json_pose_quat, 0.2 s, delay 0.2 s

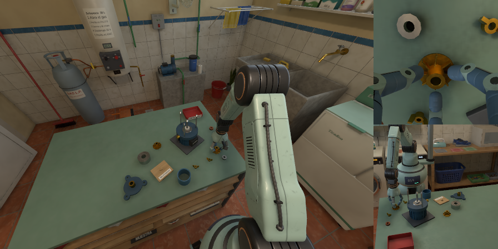R 454 -175 853, -1 0 -100, 66 75 0, 35, tips 0 -26 146, 22 13 146, -22 13 146. Base. Camera 44 181 1573, 66 -25 -71, -35 -94 0
{"arm": {"position": [0.454, -0.175, 0.853], "rotation": [0.003, -0.352, -0.936, 0.001], "gripper": 0.035, "thumb": [0.000, -0.026, 0.146], "index": [0.022, 0.013, 0.146], "middle": [-0.022, 0.013, 0.146]}, "base": [0.000, 0.000, 0.000]}

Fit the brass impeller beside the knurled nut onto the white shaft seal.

{"arm": {"position": [0.454, -0.175, 0.849], "rotation": [0.001, -0.352, -0.936, 0.001], "thumb": [0.000, -0.024, 0.147], "index": [0.021, 0.012, 0.146], "middle": [-0.021, 0.012, 0.146]}}
